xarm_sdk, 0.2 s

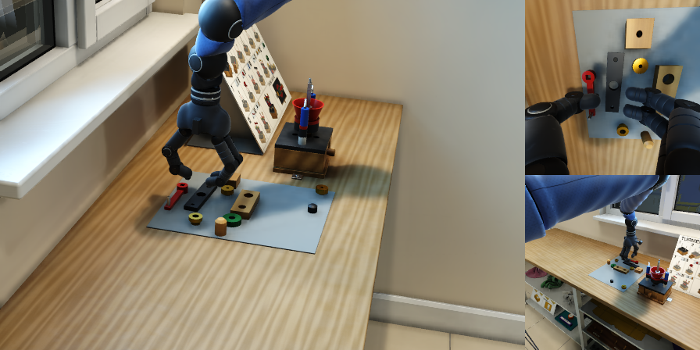R 899 17 51, 4 1 -100, -100 -6 -4, 36, tips 0 -30 159, 15 28 160, -15 28 160. Base. Camera 261 1483 814, 29 -86 -42, -94 -35 6
arm.set_servo_cartesian([899.3, 16.7, 51.2, -177.9, 0.3, -86.4])
arm.set_gripper_position(199)
arm.move_thumb(0.0, -30.0, 158.9)
arm.move_index(15.2, 28.3, 160.1)
arm.move_middle(-15.2, 28.1, 160.1)
base.move(0.0, 0.0, 0.0)

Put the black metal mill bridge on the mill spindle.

arm.set_servo_cartesian([898.5, 21.5, 37.5, -177.8, 0.3, -86.4])
arm.move_thumb(0.0, -29.7, 159.1)
arm.move_index(15.2, 28.3, 160.2)
arm.move_middle(-15.2, 28.1, 160.2)
